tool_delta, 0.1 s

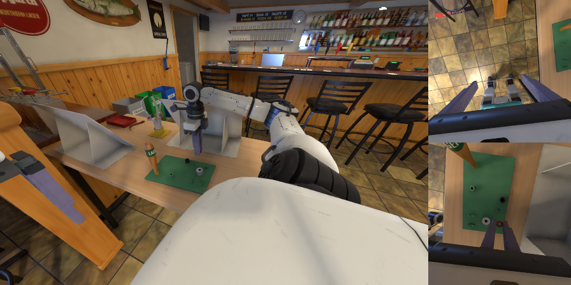R -70 394 509, 0 100 -1, 30 1 95, 19. L -262 238 64, 0 100 0, 41 0 91, 128. Base. Head -66 34. Camera 1393, 0 57 82, 100 0 0

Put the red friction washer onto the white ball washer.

R470512481500500501495 L500500500 B500500500 E500500
